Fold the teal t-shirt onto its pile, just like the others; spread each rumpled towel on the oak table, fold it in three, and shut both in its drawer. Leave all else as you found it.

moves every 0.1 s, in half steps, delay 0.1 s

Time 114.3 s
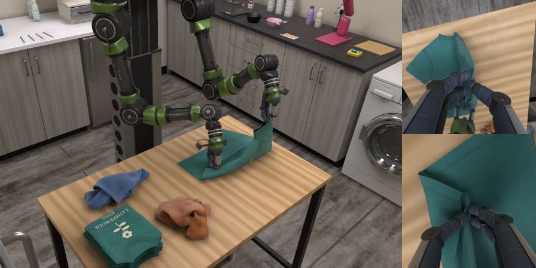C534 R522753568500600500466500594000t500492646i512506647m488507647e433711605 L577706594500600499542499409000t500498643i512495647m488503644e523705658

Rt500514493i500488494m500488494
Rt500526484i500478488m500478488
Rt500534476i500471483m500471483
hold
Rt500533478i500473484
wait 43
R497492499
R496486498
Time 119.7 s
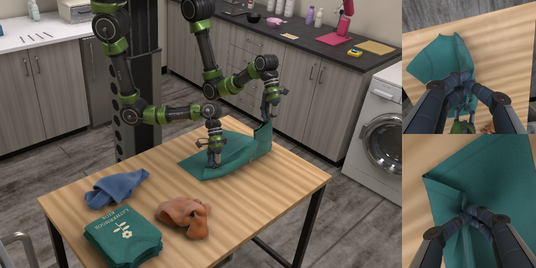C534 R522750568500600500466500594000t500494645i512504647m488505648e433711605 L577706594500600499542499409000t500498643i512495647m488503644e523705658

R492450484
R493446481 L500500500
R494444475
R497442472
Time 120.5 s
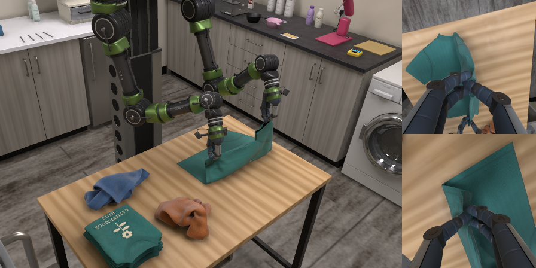C534 R521734560500600500466500594000t500494645i512504647m488505648e438709602 L577706594500600499542499409000t500498643i512495647m488503644e523705658

R508464455 L504504495
R509472454 L510508489
R513484457 L517516482
R516494457 L524522474
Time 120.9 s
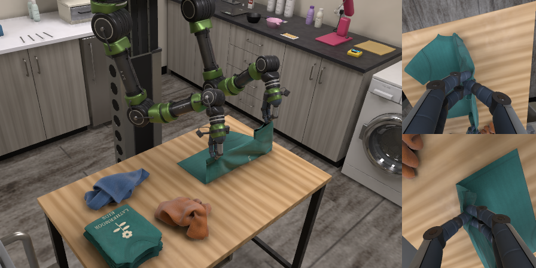C534 R522728553500600500466500594000t500494645i512504647m488505648e443708599 L578707592500600499542499409000t500498643i512495647m488503644e523705657

R519506458 L531530467
R521514459 L534536460
R522522460 L538540458
R524526462 L539542457
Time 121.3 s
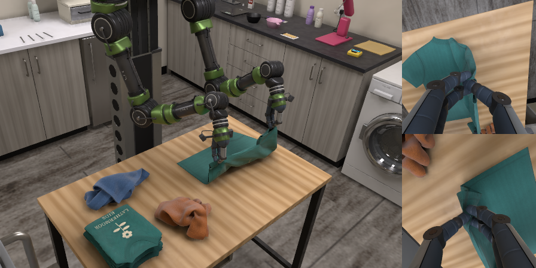C534 R525728546500600500466500594000t500494645i512504647m488505648e447706595 L583712588500600500542500409000t500498643i512495647m488503644e525703655

R525530464 L538542458
R523534465 L538542458
R524536466 L534544460
R522538467 L534546463
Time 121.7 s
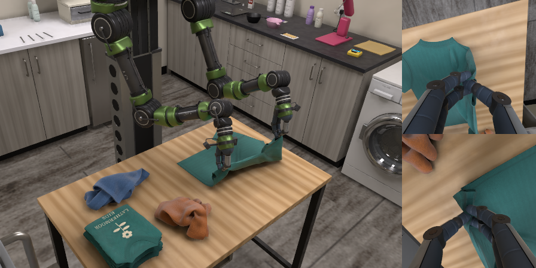C534 R530732540500600500466500594000t500494645i512504647m488505648e450704593 L589718581500600500542500409000t500498643i512495647m488503644e528701652

R523538469499498498500 L532548464
R523536469 L532550464
R522538470 L534552463
R522538470498498501500 L534554463
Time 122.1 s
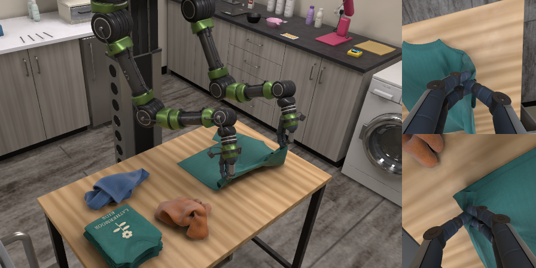C534 R534739535500600500466500594000t500494645i512504647m488505648e452703590 L595726575500600500542500409000t500498643i512495647m488503644e531699649

R521536473 L532556464502500499500
R519534474500498500500 L530556465
R519532477 L528552469
R515528479499498498500 L523546472
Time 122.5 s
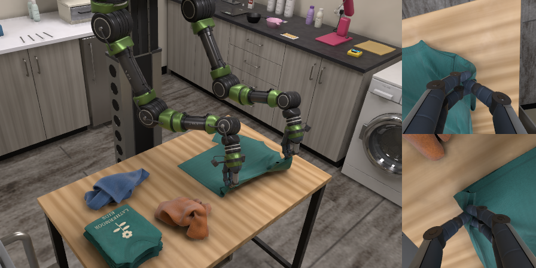C534 R537745531499600500465500594000t500494645i512504647m488505648e456701588 L600735569499600500542501409000t500498643i512495647m488503644e534696645

R511524484 L519536477
R509516488 L513528483
R505508492 L508518490
hold
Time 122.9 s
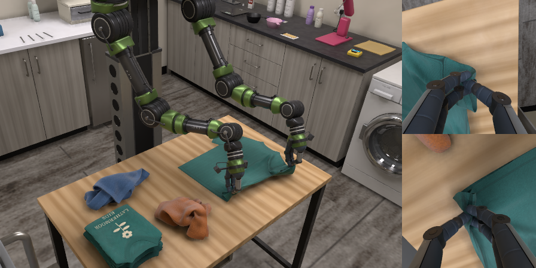C534 R540749527500600500464500593000t500494645i512504647m488505648e458699586 L604742564500600501542501409000t500498643i512495647m488503644e537693642

hold
hold
hold
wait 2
R498498501 L495490503499500498500
